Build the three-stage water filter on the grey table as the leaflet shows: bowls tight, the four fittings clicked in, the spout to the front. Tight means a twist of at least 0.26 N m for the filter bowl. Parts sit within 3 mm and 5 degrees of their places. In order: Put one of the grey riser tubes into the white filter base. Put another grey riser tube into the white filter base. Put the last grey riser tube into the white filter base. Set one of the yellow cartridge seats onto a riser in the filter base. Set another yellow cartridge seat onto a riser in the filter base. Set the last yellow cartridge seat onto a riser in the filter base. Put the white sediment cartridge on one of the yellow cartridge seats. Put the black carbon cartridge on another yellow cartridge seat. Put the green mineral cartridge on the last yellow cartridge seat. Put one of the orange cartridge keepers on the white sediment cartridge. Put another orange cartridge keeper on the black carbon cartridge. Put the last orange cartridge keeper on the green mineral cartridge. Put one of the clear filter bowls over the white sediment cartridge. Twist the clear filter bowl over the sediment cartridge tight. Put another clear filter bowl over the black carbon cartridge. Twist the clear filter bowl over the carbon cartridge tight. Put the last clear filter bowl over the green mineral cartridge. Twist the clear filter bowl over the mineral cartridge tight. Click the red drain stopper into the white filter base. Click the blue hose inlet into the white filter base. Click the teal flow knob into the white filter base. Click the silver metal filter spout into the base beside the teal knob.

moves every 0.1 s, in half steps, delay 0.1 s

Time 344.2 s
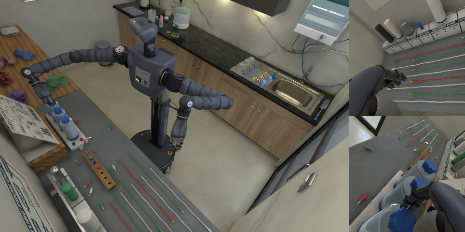C548 R311752498500600501565501424042t514517625i525573626m507574626r490540566l479539559e347698568 L521715405500600500526500597096t515512623i521394624m504394625r487393622l472396602e597691462

R498500502500596500500t504533491i498484496m499484494
R498500502498598502500t504531491r500500497l501501497
R500500502498590502500t504532491i497482495m500482494r500500497
R500500502498580500500l500500498
R500500502500574500500r500500497l500500498
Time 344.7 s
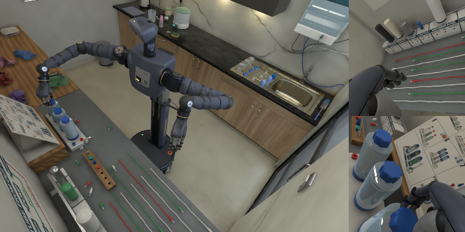C548 R310752498500600500485500401039t514519624i525572625m506574625r490540561l479540555e352693589 L521715405500600500526500597096t515512623i521394624m504394625r487393622l472396602e597691463

R500500502500572500500
R500500502500572500500r500501497l500501498
R500500502500572502500
R500500504500576502500
R500500504500580500500t506532490r500501498l500501498e490504476
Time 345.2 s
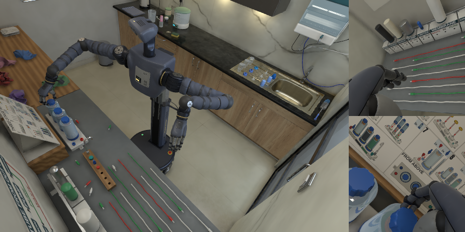C548 R310752498500600500426500433039t514519624i525572625m506574625r490541558l479541553e353692591 L521715405500600500526500597096t515512623i521394624m504394625r487393622l472396602e597691462

R500500502502588500500
R502500502502596502500
R502500502502598502500t504531491r499501499
R502500502502598500500e482524420
R502500502502600500500
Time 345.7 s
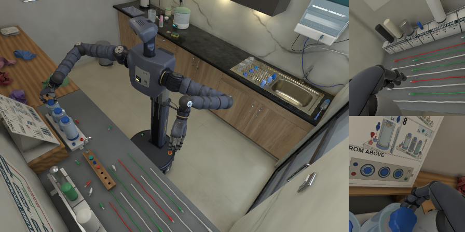C548 R310752498500600499400500505039t516519624i525573625m506574625r490542556l478541551e348697575 L521715405500600500526500597096t515512623i521394624m504394625r487393622l472396602e597691463

R502500502502596500500
R502500502502580500500e494512424
R502500502502560500500
R502498502502532500500
R502498502502510500500
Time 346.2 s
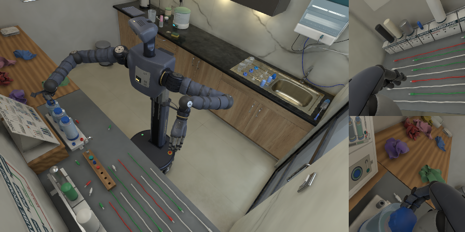C548 R310753498500600499429500571039t516519624i525573625m506574625r489542556l478541551e347701559 L521715405500600500526500597096t515512623i521394624m504394625r487393622l472396602e597691463

hold
hold
R502498500500498500500t501522494i498487497m500488496
R502498500500494500500t500507499i499496499m500496499
R502498500500490500500t500499500i500501500m500501500
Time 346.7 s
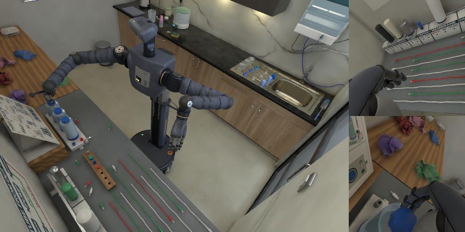C548 R310753498500600500428500569041t517518624i525574625m506574626r489542556l478541551e347701559 L521715405500600500526500597096t515512623i521394624m504394625r487393622l472396602e597691463

R502498500500486500500t500498500i500502500m500502500
R502500500502468500500t499497500i500503500m500503500
R500500500500446500500t499496500i500504500m500504500r500500501
R500500500500422500500t499493500i499507500m500508500r500498503l500499501
R500500502500402500500t499495500m500505500r500498506l501498505
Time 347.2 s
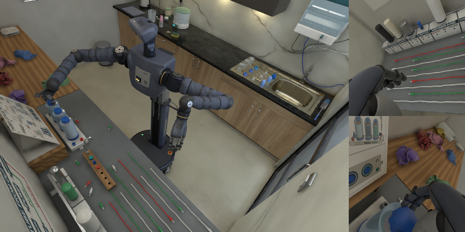C548 R310753498500600501403500526054t516512624i524581626m506582626r490541558l478541552e347699569 L521715405500600500526500597096t515512623i521394624m504394625r487393622l472396602e597691463

R500500504500394500500t499498500i499503500r500499504l500499504
R500498502498394500500t499500500r500500503l500499503
R500498500498400500500r500500502l500500502
R500498500498408500500
R500500500498416498500r500500502l501500502
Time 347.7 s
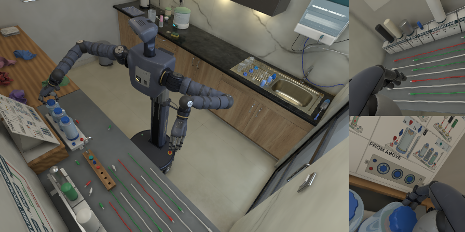C548 R311753498500600501422501437057t515511624i524583626m506583626r490540563l478540556e352693589 L521715405500600500526500597096t515512623i521394624m504394625r487393622l472396602e597691463

R498500500498422498500r500500502
R498498500498428500500r500500502l501500502
R498498500498430500500r500500502
R498498500498430500500l500500502
R498498500498428500500e488504474
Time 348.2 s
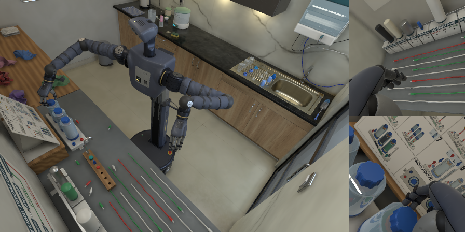C548 R311753498500600501480500402057t515511624i524583626m506583626r490540566l479539559e353693590 L521715405500600500526500597096t515512623i521394624m504394625r487393622l472396602e597691463

R498500500500422500500
R498498498500414500500
R502502498500406500500
R500500500500398500500
R500500500500400500500
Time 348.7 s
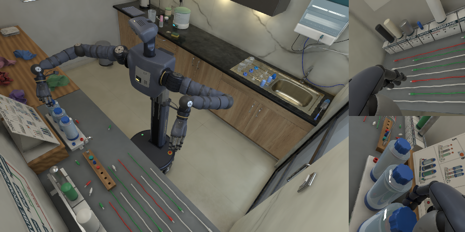C548 R310752498499600500554500416057t515511624i524582626m506583626r490540566l478539560e348698573 L521715405500600500526500597096t515512623i521394624m504394625r487393622l472396602e597691463

R502500498500416500500
R502498500502440500500
R500498502502470500500
hold
hold
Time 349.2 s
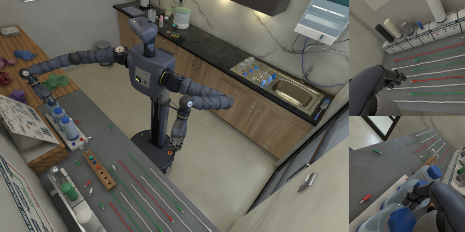C548 R310752498500600499586499449057t515511624i524582626m506583626r490540566l478539560e347699556 L521715405500600500526500597096t515512623i521394624m504394625r487393622l472396602e597691463

R500500502502500500500
hold
hold
R500500498500504500500t500505500i500495500m500495500
R500500500500506500500
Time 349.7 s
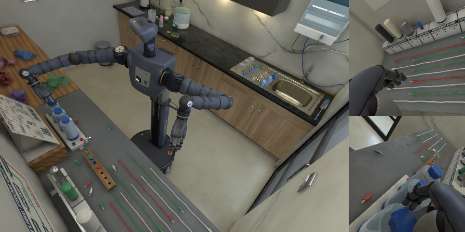C548 R310752498500600500586500448055t515512624i524581626m506582626r490540566l478539560e347699556 L521715405500600500526500597096t515512623i521394624m504394625r487393622l472396602e597691463

R500500502500506500500t500505500i500495500m500495500
R500500502500508500500t500504500i500495500m500494500
R500500500500508500500t500504500i500495500m500494500
R500500500500512500500t500504500i500494500m500494500e500490518
R500500500500528500500t500501500i500499500m500498500
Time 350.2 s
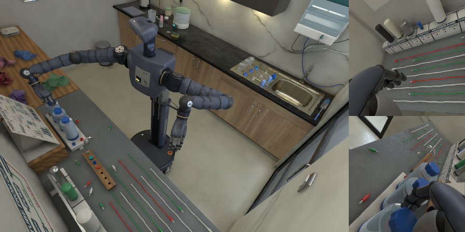C548 R310752498500600500581500442043t515516625i524574626m506574626r490540566l478539560e347698559 L521715405500600500526500597096t515512623i521394624m504394625r487393622l472396602e597691463

R500500500500548500500t501513498i499495499m500494498r500500499l501500499
R498502502500572502500t502525494i499489497m500489495r500500497l501500497
R498502502500588502500t504533491i498485496m500485494
R500500502498594500500r500500497l501500497
R500500502498594500500t504531491i498483496m499483495r500500497l501500498
